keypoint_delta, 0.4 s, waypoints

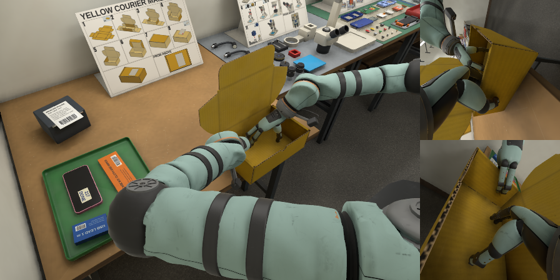R 171 634 603, -2 100 1, -97 -2 -22, 81, tips 13 -7 103, 18 89 104, 3 89 105. L 62 602 528, -30 86 42, -77 5 -64, 15, tips 11 -29 102, 17 -56 103, 3 -56 103. Base. Camera 647, 0 72 69, 100 0 0

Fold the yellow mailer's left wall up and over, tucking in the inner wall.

R500509501494498497518503502t501501501i500500500m500489502 L495513490513495523492496502t504478491i501515496m501507499 B500500500
